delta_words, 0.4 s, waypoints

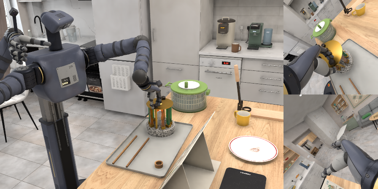R -370 220 958, 92 13 -37, -37 -5 -93, 96, tips 15 -12 123, 21 106 124, 4 106 125, -13 107 122, -28 104 102. L 34 676 1410, 0 100 0, -57 0 -82, 33, tips 15 -23 125, 24 -71 125, 6 -71 125, -10 -40 66, -22 -39 59. Camera 866, -2 40 92, 100 6 0

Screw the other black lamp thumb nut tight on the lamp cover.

R right 1 up 1 away 1 tipaway 0 L down 1 tipaway 0 close 6t500494500i500505500m500505500r500501500l500500500
